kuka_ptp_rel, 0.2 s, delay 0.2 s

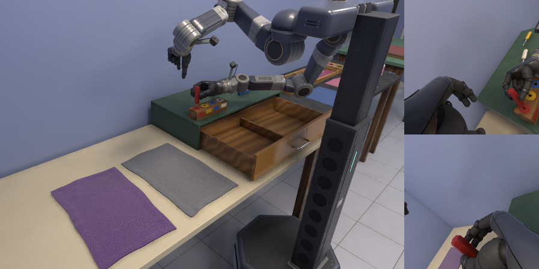R joints 1 27 -56 74 91 -16 16, 449 240 1020, -24 96 -14, 97 24 0, 18, tips 16 29 124, 24 62 126, 7 62 125, -10 42 56, -22 41 51. L joints -4 108 95 107 -67 -116 -128, 419 357 1154, 21 -14 -97, -82 52 -25, 46, tips 15 -17 124, 24 -78 125, 6 -77 125, -10 -40 66, -21 -39 60. Torso joints 670. Base. Camera -460 1159 1538, 60 -63 -49, -71 -70 4

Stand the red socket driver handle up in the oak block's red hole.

R: PTP_REL {A1 0.01, A2 -0.08, A3 0.10, A4 -0.06, A5 0.25, A6 -0.10, A7 -0.35}
R: GRIP(3.3)
R: SET_thumb({thumb_x -1.5, thumb_y -0.1, thumb_z 0.3})
L: PTP_REL {A1 0.00, A2 -0.01, A3 0.02, A4 -0.06, A5 0.02, A6 0.04, A7 0.06}
L: GRIP(46.2)
